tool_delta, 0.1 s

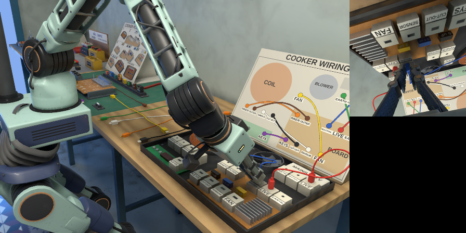R 182 395 621, 55 75 36, -55 1 83, 11. Base. Camera 1257, 0 38 93, 100 0 0

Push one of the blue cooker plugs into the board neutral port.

R500501499500500500514 B500500500
